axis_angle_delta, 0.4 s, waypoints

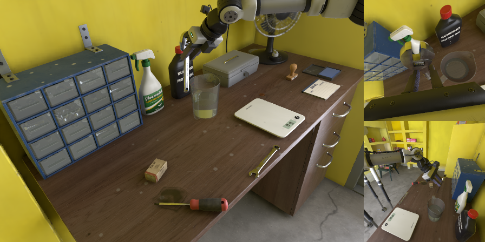R 921 34 273, 65 14 -75, -13 -95 -29, 25. Camera 292 621 629, 62 -52 -59, -68 -73 -7

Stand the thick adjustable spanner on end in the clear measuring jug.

position: 2.3 -7.6 1.4; rotation: -0.70 -0.18 0.69 21.4; gripper: 0.0
